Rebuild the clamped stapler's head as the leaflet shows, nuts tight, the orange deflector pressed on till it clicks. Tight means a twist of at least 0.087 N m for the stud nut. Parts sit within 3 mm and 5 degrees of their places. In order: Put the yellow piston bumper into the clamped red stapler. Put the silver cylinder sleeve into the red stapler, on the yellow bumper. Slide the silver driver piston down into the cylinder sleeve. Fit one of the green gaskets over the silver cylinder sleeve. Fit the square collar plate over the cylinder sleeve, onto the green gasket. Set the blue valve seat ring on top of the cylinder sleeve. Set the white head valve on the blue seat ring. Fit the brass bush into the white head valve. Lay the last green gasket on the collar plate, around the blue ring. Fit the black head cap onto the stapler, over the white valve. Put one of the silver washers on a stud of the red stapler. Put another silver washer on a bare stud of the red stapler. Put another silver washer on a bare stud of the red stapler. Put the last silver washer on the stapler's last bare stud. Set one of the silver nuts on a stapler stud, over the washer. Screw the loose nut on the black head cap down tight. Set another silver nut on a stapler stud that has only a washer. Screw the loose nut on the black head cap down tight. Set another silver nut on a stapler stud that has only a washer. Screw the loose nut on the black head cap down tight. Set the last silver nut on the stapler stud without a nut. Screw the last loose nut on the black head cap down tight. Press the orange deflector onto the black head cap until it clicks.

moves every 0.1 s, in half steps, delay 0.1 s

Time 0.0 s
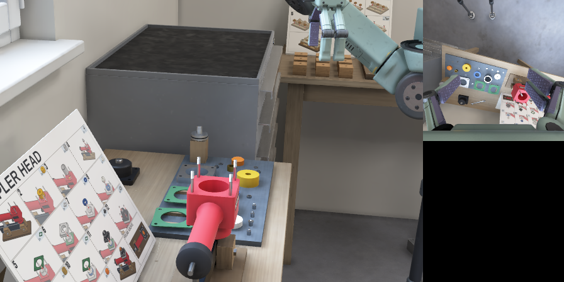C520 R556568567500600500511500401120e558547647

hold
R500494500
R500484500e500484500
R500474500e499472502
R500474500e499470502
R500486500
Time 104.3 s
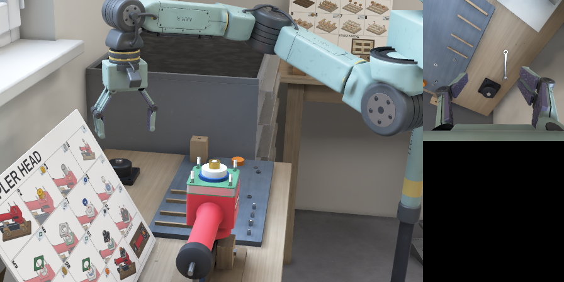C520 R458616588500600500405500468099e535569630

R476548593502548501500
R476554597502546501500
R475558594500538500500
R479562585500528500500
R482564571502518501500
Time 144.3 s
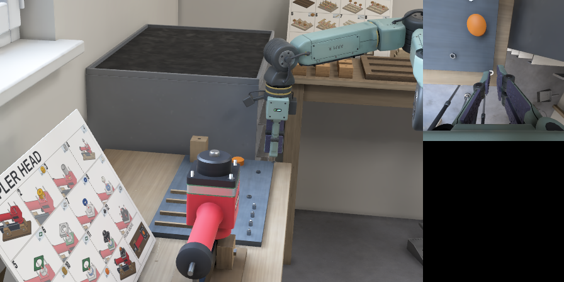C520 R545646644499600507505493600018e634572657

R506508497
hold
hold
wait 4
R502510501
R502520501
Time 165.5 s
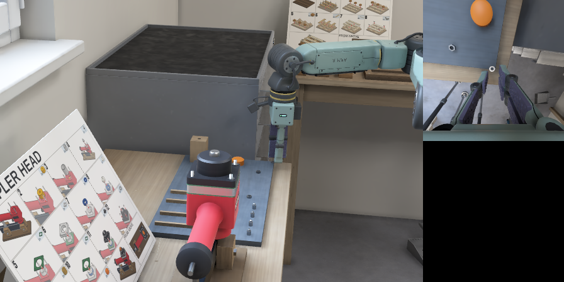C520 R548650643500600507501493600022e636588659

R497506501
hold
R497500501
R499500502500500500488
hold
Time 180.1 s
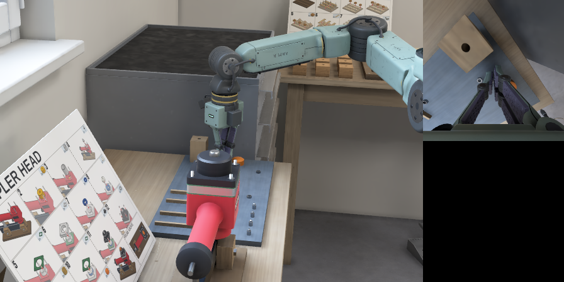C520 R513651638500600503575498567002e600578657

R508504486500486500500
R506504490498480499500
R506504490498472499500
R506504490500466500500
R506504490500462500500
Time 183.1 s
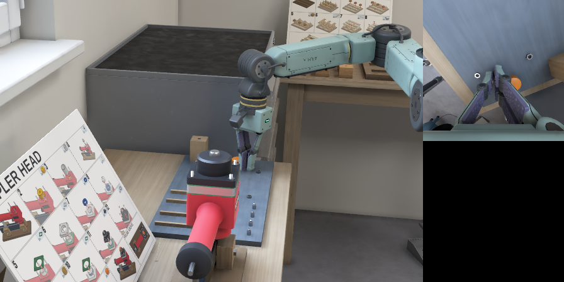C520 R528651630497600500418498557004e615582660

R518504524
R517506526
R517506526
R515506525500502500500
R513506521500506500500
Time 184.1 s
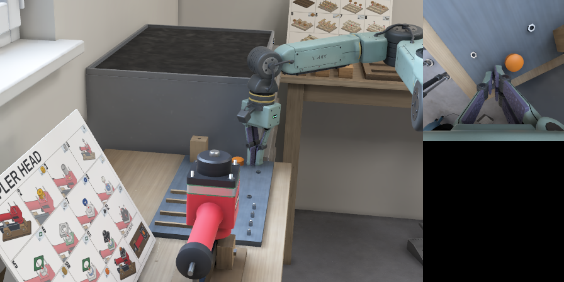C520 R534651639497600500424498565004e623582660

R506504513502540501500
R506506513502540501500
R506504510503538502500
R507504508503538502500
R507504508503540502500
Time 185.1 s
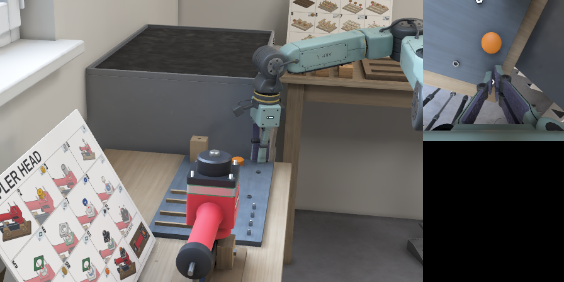C520 R537651643497600505482494598004e626578659

R507504504501520498503
R508504502501514498500
R511504502500508500500
R511504502
R507504500
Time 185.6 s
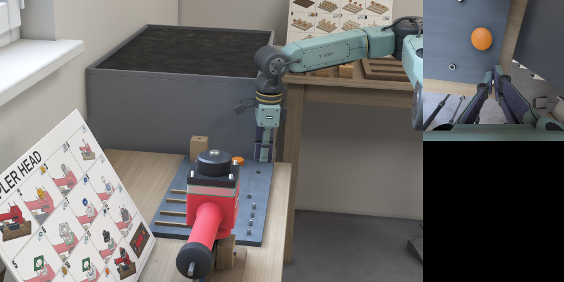C520 R539651644498600506498494600003e628578659

hold
hold
hold
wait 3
R504504500
R509504501
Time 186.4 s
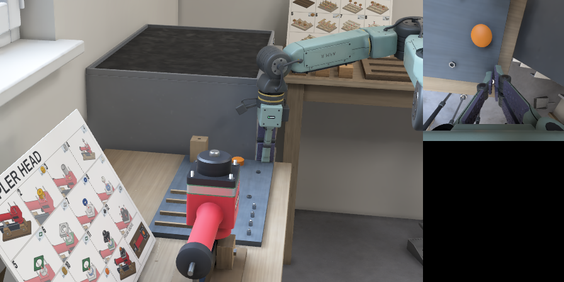C520 R540651644498600506498494600003e629577659

hold
R506504501
hold
R502504501
R498502503
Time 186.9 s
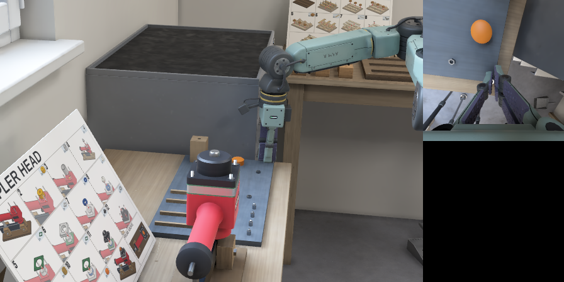C520 R541651644498600506498494600003e630577658

R495502504
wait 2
R497502501
hold
R497500501
R497490501
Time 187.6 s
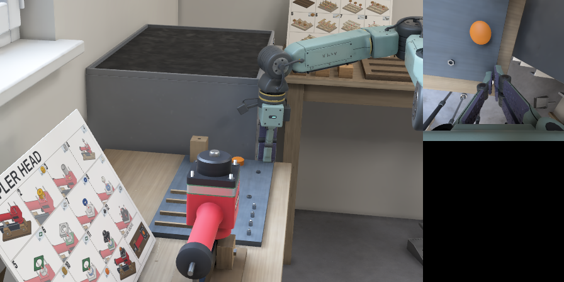C520 R541651644498600505498494600004e630577658

R500480500501500498500
R515478497501502498500e511492497
R529482494503504499518e524494495
R535490492501506498500e531492495
R530496492501504498500e522492494
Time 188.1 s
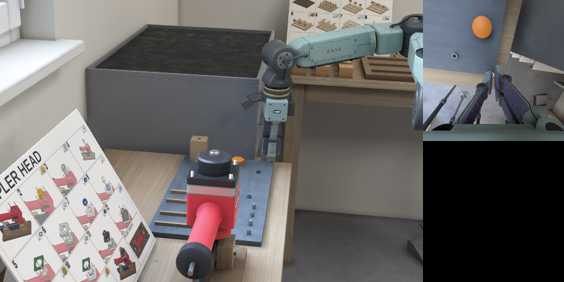C520 R544647643499600507500493600007e632576658

R517500494
R507500500
hold
hold
hold
hold
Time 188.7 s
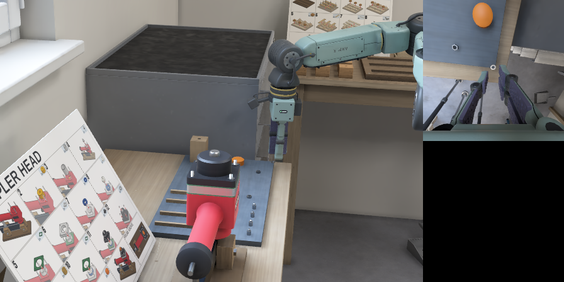C520 R548647643500600507501493600022e635575657

hold
R500510500
R502520501
R502526501
R500522500
R497512501
R497504501
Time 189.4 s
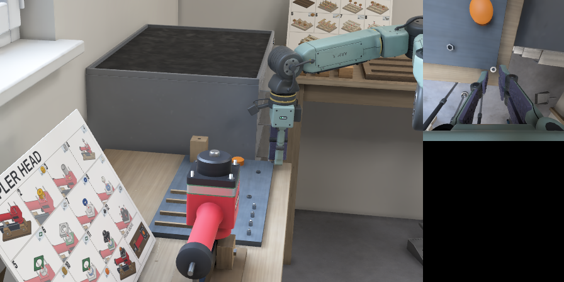C520 R548651643500600507501493600022e635577658

R497500501
hold
R500500500500500500488
hold
hold
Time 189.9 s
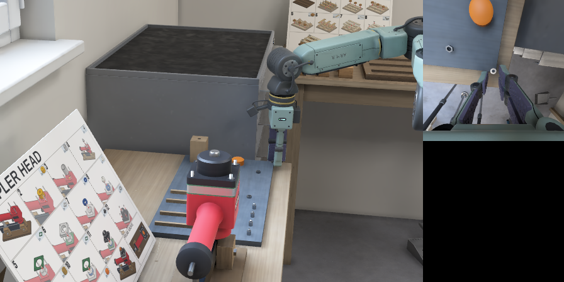C520 R547652643500600507501493600020e635577658

hold
hold
hold
hold
hold
R507502500
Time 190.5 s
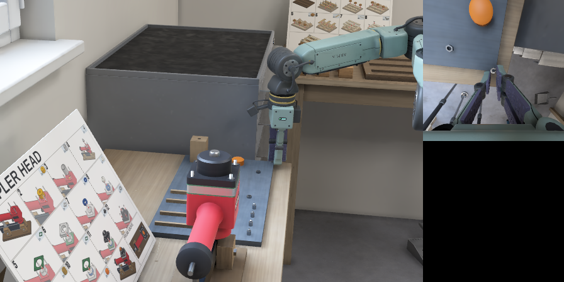C520 R547652643500600507501493600011e635577658

R516502500
R516504500
R507506500
R496506500
R488504500
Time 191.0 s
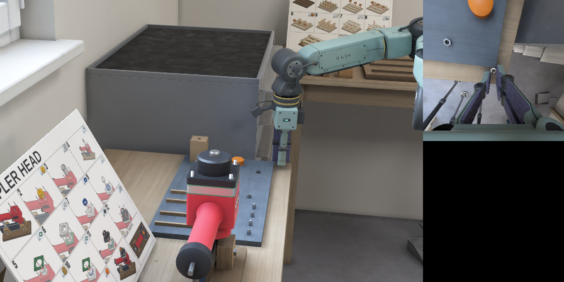C520 R550653643500600507501493600011e637577657

R487500499
R487498499500500500497
R491498499
R494498499499500502506
R500500500501500503500
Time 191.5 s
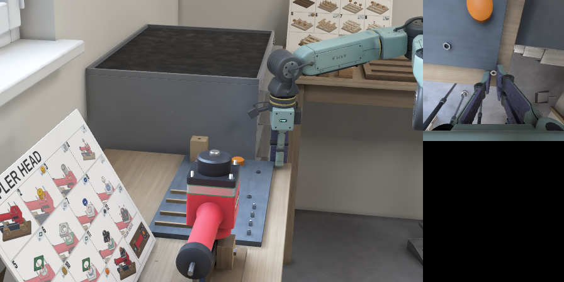C520 R548653643501600507501493600011e635577658

R504498500
R505498499
R503500499
hold
hold
R500488500
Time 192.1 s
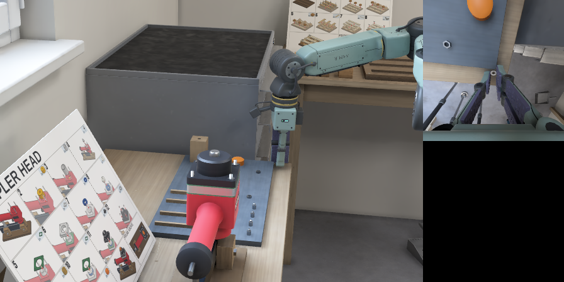C520 R549653643500600507501493600011e636577657

R499472497
R495448485500496500500
R488430470500492500500
R478420446498482499500
R469420429498472499490
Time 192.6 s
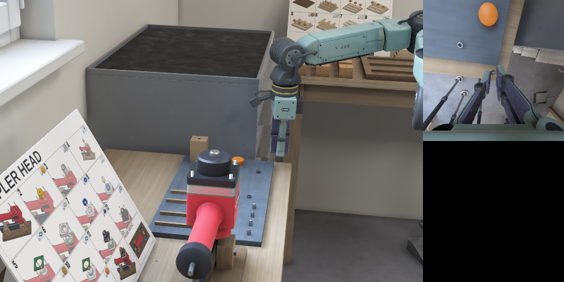C520 R548643640500600507499493600011e635572656

R467428421498462499500
R465438420498456499500
R467444421498450499500
R467448421498446499500
R468452424498442499500
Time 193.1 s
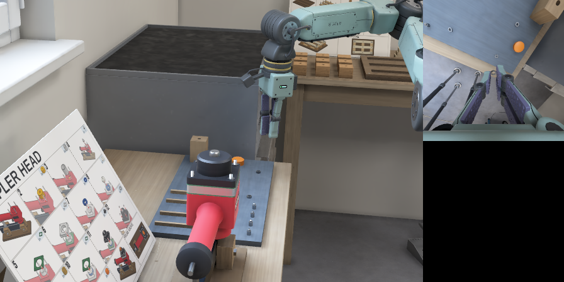C520 R539625621498600506465493593011e622564655

R469456426498442499500
R470458425498438499500
R470460427498438499500
R469462429498438499500
R471464430498436499500
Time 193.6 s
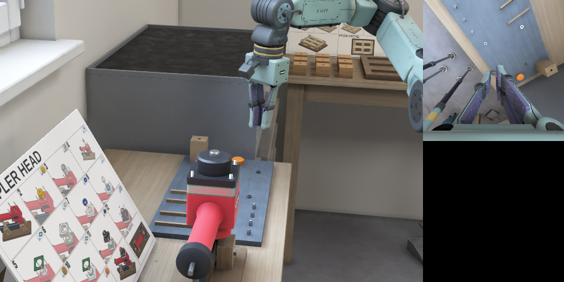C520 R531613601496600504422495562010e605562653

R473468431498436499500
R471468430498436499500
R469468429499436497500
R470470432499436497500
R470470427500434500500
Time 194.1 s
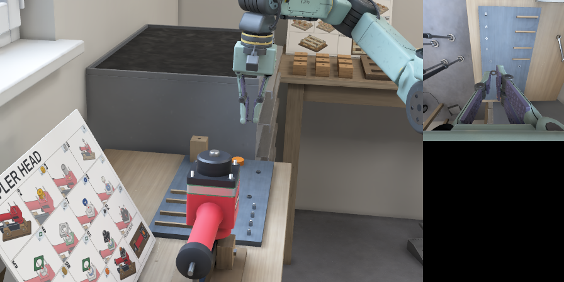C520 R524604583497600501400497509010e586562647

R471472430500436500500
R471474430500438500500
R470474427500438500500
R470474425500436500500
R469476422500436500500
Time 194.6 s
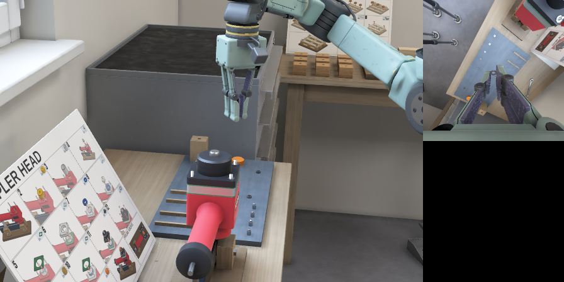C520 R516597564498600499412498453010e567562636

R467478421500438500500
R466480418500442500500
R464480414502442501500
R463484412502444501500
R462488406502448501500
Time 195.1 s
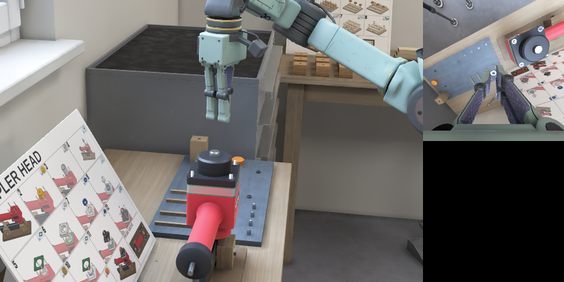C520 R507591544500600499449499414010e550561617

R459496403500452500500
R460510401499458502500
R462526406499468502500
R469548426501478503500
R480562451501488503500
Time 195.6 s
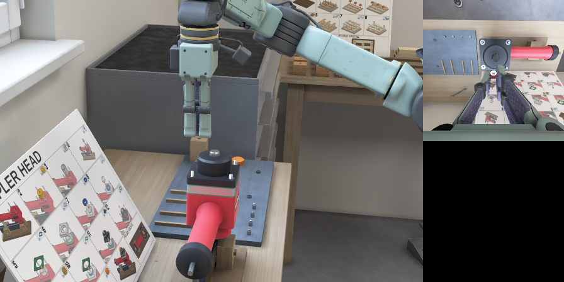C520 R497591519501600500488500401010e538562592

R490554478
R495538493497498501500
R500520500
hold
hold
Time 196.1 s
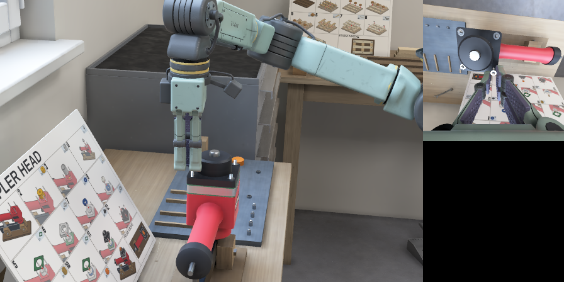C520 R494603512500600500494500400010e535568588

hold
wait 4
R500502500
R503504499
R503508499
R500510500
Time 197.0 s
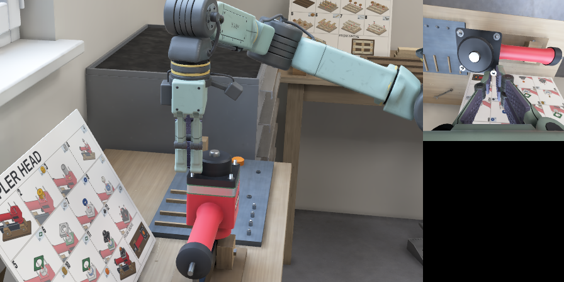C520 R494603512500600500494500400010e535568588

R498510499
R500510500
R500512500
R500508500
R500504500
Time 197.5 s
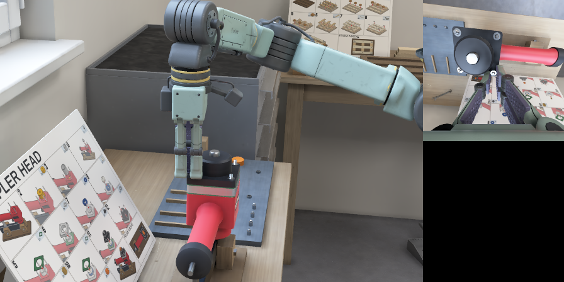C520 R494606512500600500494500400010e535569589

hold
hold
R500502500500500500510
R500502500500500500506
hold
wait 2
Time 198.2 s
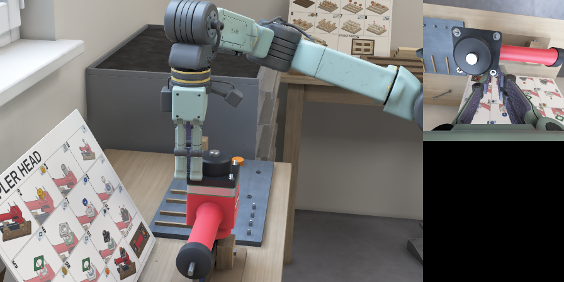C520 R494606512500600500494500400016e535569589

hold
R499492502
R499476502
R500454500
R502442504
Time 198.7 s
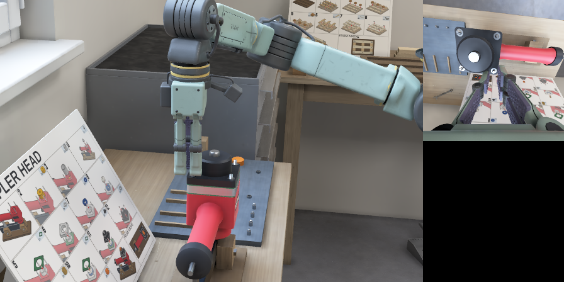C520 R494603512500600500494500400017e535568588

R511442520
R519450543500502500503
R530470575
R540488599e539484601
R548508613500502500500e553482616
